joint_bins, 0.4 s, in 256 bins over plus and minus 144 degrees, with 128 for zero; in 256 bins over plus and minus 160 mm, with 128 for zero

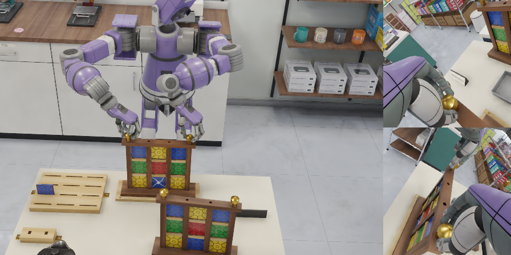R joints 109 38 -83 73 115 -71 -47, 558 -118 295, 0 0 -100, 18 98 0, 22, tips 15 28 124, 23 65 125, 6 65 125, -10 43 56. L joints 124 18 -105 82 76 -104 125, 558 113 295, 1 0 -100, -41 -91 0, 21, tips 15 -29 124, 23 -65 125, 6 -64 125, -10 -43 56. Torso joints 491. Base. Camera 2001 85 1367, -81 2 -58, -1 100 5

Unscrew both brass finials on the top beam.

130 131 126 135 122 134 144 73 128 123 128 128 132 128 128 132 128 128 128 128 130 131 126 134 126 135 120 73 128 135 129 128 123 129 128 124 129 128 129 128 128 128 128 128
